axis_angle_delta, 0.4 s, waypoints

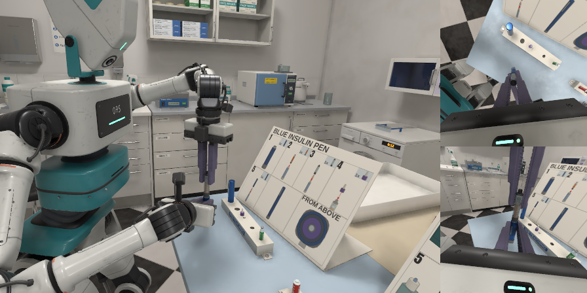R 420 -47 91, 17 93 -32, 98 -18 0, 19. L 422 -39 165, 0 0 -100, 92 -40 0, 16. Base. Camera 521 -762 489, -9 95 -30, 99 10 4

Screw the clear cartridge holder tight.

right position: 0.0 0.0 0.0; gripper: 0.0
left position: 0.0 0.0 0.0; rotation: 0.00 0.00 -1.00 22.6; gripper: 1.1
base: 0.0 0.0 0.0
